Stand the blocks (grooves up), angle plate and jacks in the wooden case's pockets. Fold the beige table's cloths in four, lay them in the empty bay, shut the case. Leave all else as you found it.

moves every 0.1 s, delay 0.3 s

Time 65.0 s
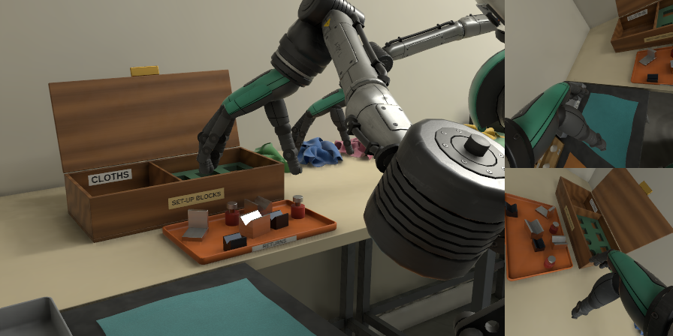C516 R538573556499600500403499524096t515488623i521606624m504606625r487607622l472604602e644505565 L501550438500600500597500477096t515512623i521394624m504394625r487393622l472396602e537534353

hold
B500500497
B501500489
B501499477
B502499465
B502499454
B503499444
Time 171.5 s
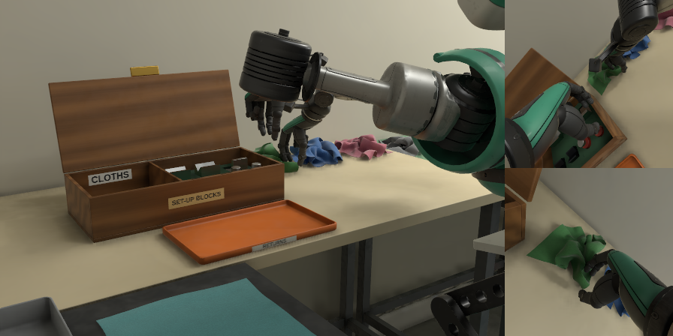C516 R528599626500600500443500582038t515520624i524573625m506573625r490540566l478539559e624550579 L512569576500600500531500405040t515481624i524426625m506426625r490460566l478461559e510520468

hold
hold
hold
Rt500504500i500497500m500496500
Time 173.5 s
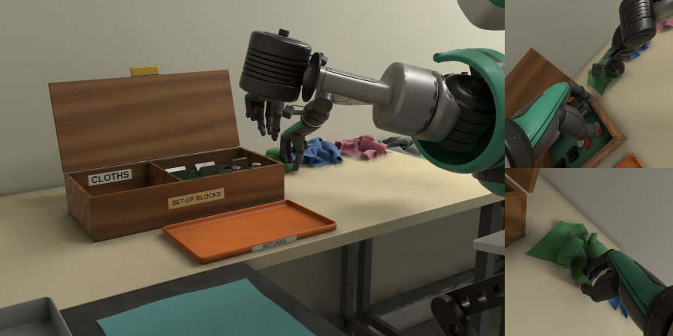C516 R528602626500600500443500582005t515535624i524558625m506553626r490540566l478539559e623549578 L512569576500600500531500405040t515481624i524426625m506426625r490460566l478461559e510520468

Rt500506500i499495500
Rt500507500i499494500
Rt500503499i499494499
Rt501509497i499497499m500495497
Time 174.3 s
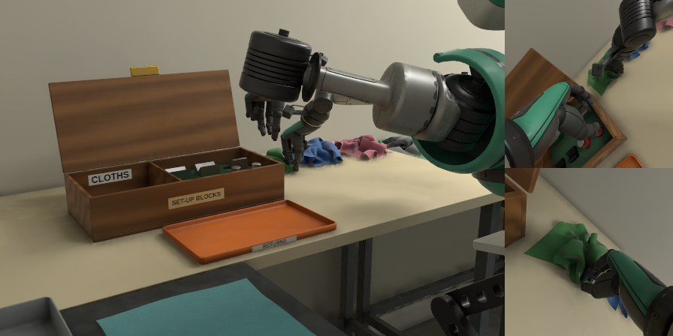C516 R528602626500600500443500582000t515536626i524551626m507549627r490540566l478539559e623549578 L512569576500600500531500405040t515481624i524426625m506426625r490460566l478461559e510520468

Ri494478489r500500497l501500497
Rr500500497
Rr500500497l500500498
Rr500500497l500500498
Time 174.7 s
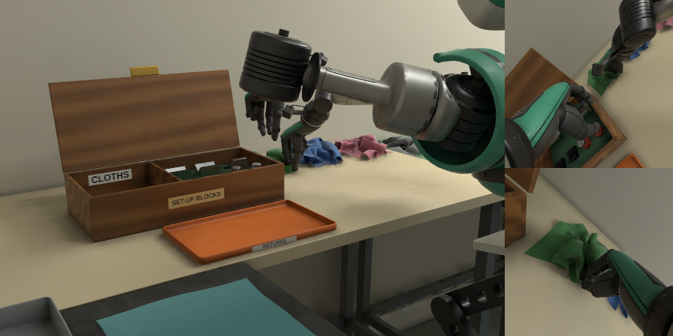C516 R528602626500600500443500582000t515539625i524551626m507549626r490540562l479539556e623549578 L512569576500600500531500405040t515481624i524426625m506426625r490460566l478461559e510520468

Rl500501498
R502499499r500501498l500501498
R503498498
R507495496r499501499l500501499
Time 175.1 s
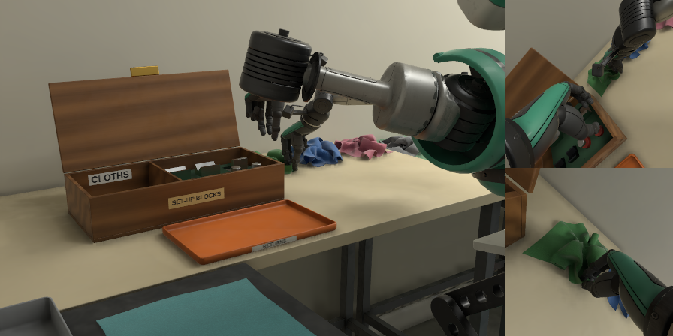C516 R528602626500600500443500582000t515540625i525550625m507549626r491540559l479539553e623549578 L512569576500600500531500405040t515481624i524426625m506426625r490460566l478461559e510520468

R510493492r499501499e517497516
R516490489l500501499e523496520
R520489487r500501499l500501499e526496521
R524490487r500501499
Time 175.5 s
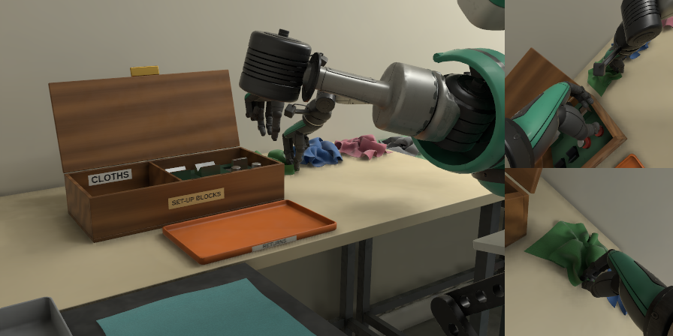C516 R529601625500600500443500582000t515540625i525550625m507549626r490541557l479541552e625550580 L512569576500600500531500405040t515481624i524426625m506426625r490460566l478461559e510520468

R527494487499501499500
R528497488r500501499
R529499489499501499500
R530500489499501500500
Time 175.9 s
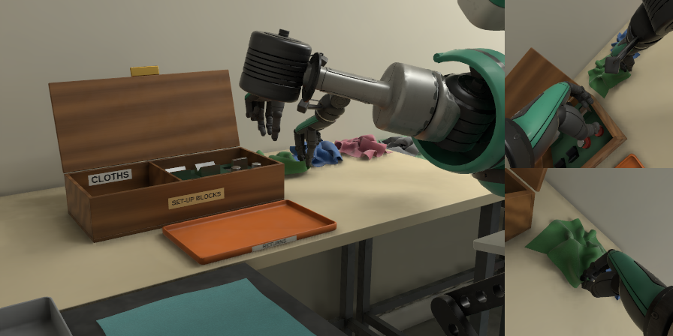C516 R537597620499600501443499582000t515540625i525550625m507549626r490542556l478542551e636548589 L512569576500600500531500405040t515481624i524426625m506426625r490460566l478461559e510520468

R530499490500501500500
R529499490500501500500
R529500490499502499500e525498508
R528500490m496478485
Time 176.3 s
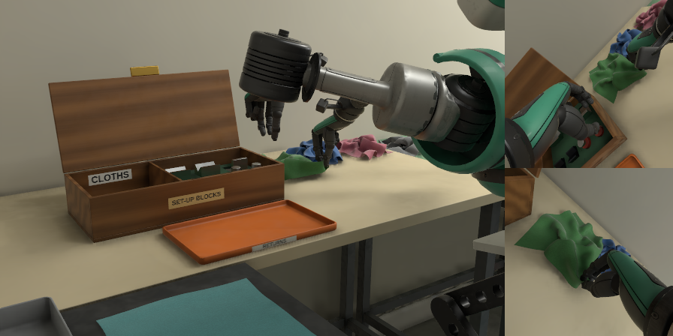C516 R549597615499600500445499583000t515540625i525550625m507549626r490543556l478542551e648549595 L512569576500600500531500405040t515481624i524426625m506426625r490460566l478461559e510520468

R529500490
R526499491500501500500
R522500492
R515500495
